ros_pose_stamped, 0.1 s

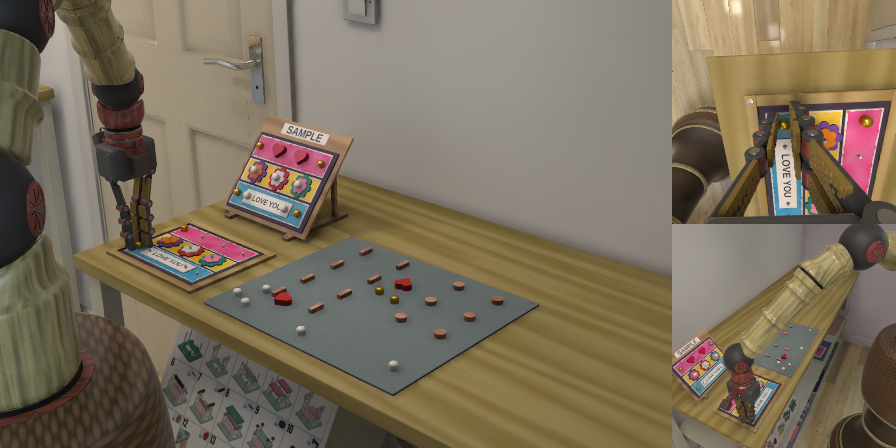R 251 672 22, 0 0 -100, 89 45 0, 13. Base. Camera 83 -966 716, 29 87 -39, 95 -32 -3
pose: {position: {x: 0.2506, y: 0.6723, z: 0.0221}, orientation: {x: -0.526, y: -0.851, z: -0.003, w: 0.001}}
gripper: {position: 0.0129}
base: {forward: 0.0000, left: 0.0000, turn_left: 0.000}

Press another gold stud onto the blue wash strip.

pose: {position: {x: 0.2513, y: 0.6737, z: 0.0210}, orientation: {x: -0.526, y: -0.851, z: -0.003, w: 0.001}}
gripper: {position: 0.0279}
